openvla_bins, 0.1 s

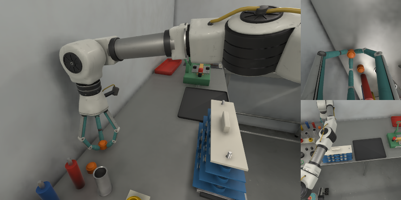R -162 148 516, -1 85 53, 36 50 -79, 24, tips 0 -18 199, 17 10 199, -15 9 199. Base. Camera 414, -2 -86 -52

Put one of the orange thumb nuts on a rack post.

136 121 126 128 122 124 14 128 128 128 128 128 128 128 128 128 128 128 128
